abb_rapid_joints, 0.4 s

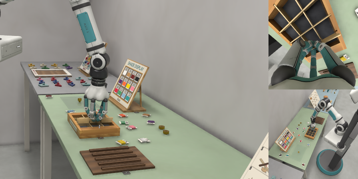R joints 1 51 108 12 25 57, 527 16 924, -6 9 -99, 36 -93 -10, 14, tips 0 -10 146, 7 0 149, 9 15 146, -9 14 147, -9 -2 147. Torso joints 878. Base. Camera 628 -1532 1394, 4 98 -21, 100 -3 6
MoveAbsJ [0.9,50.8,108.2,12.0,24.8,57.0], vmax, fine, tool0;
g_MoveTo 13.5;
Set_thumb [0.0,-10.4,145.9];
Set_index [7.5,-0.3,148.8];
Set_middle [8.9,14.7,146.4];
Set_ring [-9.0,14.2,146.7];
Set_little [-9.3,-1.5,146.7];
Set_torso [877.9];
Set_base [0.0,0.0,0.0];

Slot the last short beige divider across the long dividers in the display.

MoveAbsJ [1.1,51.9,107.5,13.7,24.3,55.0], vmax, fine, tool0;
g_MoveTo 0.5;
Set_thumb [0.0,-7.3,144.1];
Set_index [3.4,4.2,146.0];
Set_middle [7.3,9.5,144.1];
Set_ring [-6.9,9.5,144.5];
Set_little [-6.3,0.5,144.8];
